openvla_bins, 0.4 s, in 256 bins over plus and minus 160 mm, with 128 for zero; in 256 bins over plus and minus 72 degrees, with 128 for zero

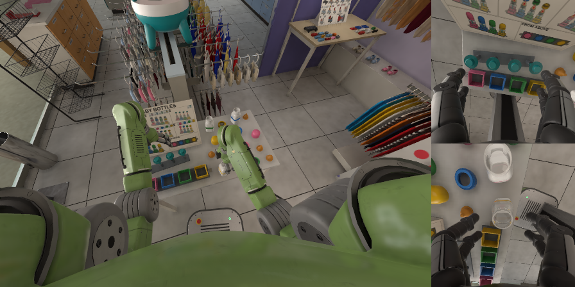R 51 97 749, 0 50 87, 44 78 -45, 81, tips 18 -49 147, 18 48 147, -18 48 147, -18 -48 147. L -298 24 713, 0 50 87, 90 -37 22, 126, tips 18 74 147, 18 -74 147, -18 -74 147, -18 74 147. Base. Camera 845, 0 -50 -87

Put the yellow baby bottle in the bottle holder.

128 140 149 128 128 128 141 128 133 128 128 123 128 128 123 128 128 133 128 128 128 128 128 128 128 255 128 128 128 128 128 128 128 128 128 128 128 128 128 128 128
